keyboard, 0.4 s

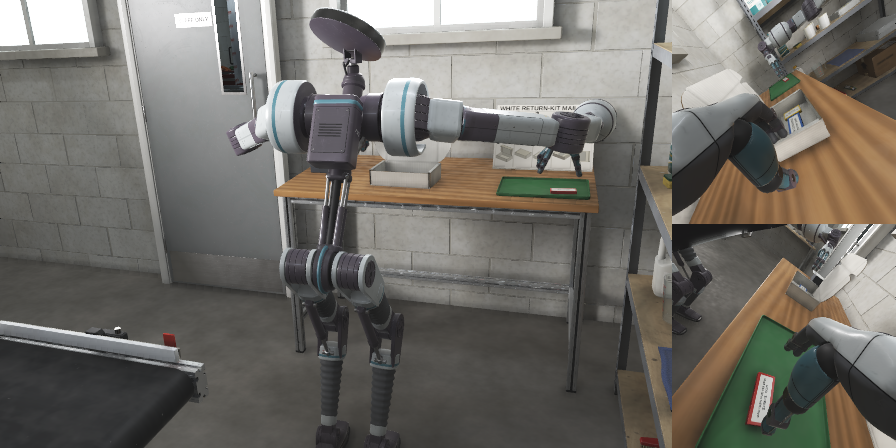R 825 609 2263, -4 100 3, -89 -4 45, 119, tips 22 -13 152, 30 128 154, 6 129 155. L 50 565 2638, 25 96 -10, -90 27 35, 61, tips 21 -17 153, 30 -98 154, 5 -99 154. Base. Camera 1519, -2 33 95, 100 5 0

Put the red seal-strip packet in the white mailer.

R> d7 f1 s3 q1
